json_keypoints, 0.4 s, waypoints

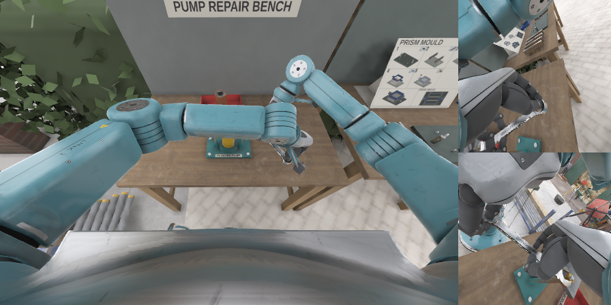R 451 -131 211, -3 -7 -100, -52 85 -4, 6, tips 18 31 106, 19 61 108, 6 44 67. L 360 -199 221, -3 -1 -100, -52 85 1, 0, tips 15 -39 124, 20 -52 125, 4 -53 124. Base. Head 0 58. Camera 112 0 648, 53 0 -85, 0 -100 0
{"right": {"points": [454.6, -122.3, 330.3, 457.4, -142.2, 211.3, 443.7, -119.7, 210.1], "thumb": [17.7, 31.1, 106.0], "index": [18.5, 60.9, 107.8], "middle": [6.3, 44.0, 67.1]}, "left": {"points": [362.9, -198.0, 340.6, 354.4, -190.7, 220.7, 364.7, -207.8, 220.6], "thumb": [14.6, -39.5, 123.9], "index": [20.3, -52.5, 124.9], "middle": [4.5, -53.1, 124.4]}, "base": [0.0, 0.0, 0.000], "head": [-0.001, 1.014]}

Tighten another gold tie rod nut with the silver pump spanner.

{"right": {"points": [458.4, -121.3, 330.3, 458.3, -138.6, 211.0, 446.3, -119.3, 210.4], "thumb": [17.3, 33.1, 103.7], "index": [18.7, 57.4, 106.2], "middle": [6.3, 44.0, 67.2]}, "left": {"points": [366.8, -197.5, 341.2, 356.8, -189.2, 221.5, 367.1, -206.2, 221.1], "thumb": [17.7, -63.1, 113.9], "index": [19.6, -35.8, 117.2], "middle": [4.8, -45.3, 120.6]}, "base": [0.0, -0.1, 0.000]}
